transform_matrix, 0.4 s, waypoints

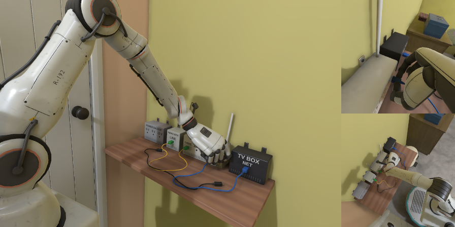R 632 -302 855, 37 -9 -93, -21 -98 1, 2, tips 25 49 154, 28 81 156, 9 64 89, -14 61 79, -31 60 72. Base. Camera -111 -432 1228, 88 41 -23, 44 -90 5
matrix: 0.906 -0.209 0.367 0.632 -0.189 -0.978 -0.088 -0.302 0.378 0.010 -0.926 0.855; gripper: 0.002; thumb: 0.025 0.049 0.154; index: 0.028 0.081 0.156; middle: 0.009 0.064 0.089; ring: -0.014 0.061 0.079; little: -0.031 0.060 0.072
base: 0.000 0.000 0.000

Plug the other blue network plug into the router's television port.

matrix: 0.907 -0.207 0.367 0.636 -0.188 -0.978 -0.088 -0.302 0.377 0.011 -0.926 0.855; gripper: 0.000; thumb: 0.026 0.071 0.142; index: 0.030 0.061 0.144; little: -0.031 0.059 0.071
